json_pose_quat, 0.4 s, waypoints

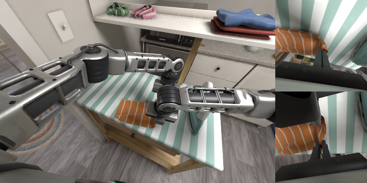R 347 -48 918, 19 0 -98, -13 -99 -2, 9. L 420 -61 930, -29 6 -95, -17 -98 0, 1. Base. Head 9 49. Camera 117 12 1356, 65 10 -75, 15 -99 0
{"right": {"position": [0.347, -0.048, 0.918], "rotation": [0.006, -0.993, 0.068, -0.096], "gripper": 0.009}, "left": {"position": [0.420, -0.061, 0.930], "rotation": [0.015, -0.985, 0.086, 0.149], "gripper": 0.001}, "base": [0.000, 0.000, 0.000], "head": [0.151, 0.848]}

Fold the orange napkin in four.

{"right": {"position": [0.348, -0.038, 0.934], "rotation": [0.002, -0.993, 0.063, -0.097], "gripper": 0.005}, "left": {"position": [0.427, -0.053, 0.944], "rotation": [0.009, -0.985, 0.075, 0.153], "gripper": 0.000}, "head": [0.152, 0.846]}
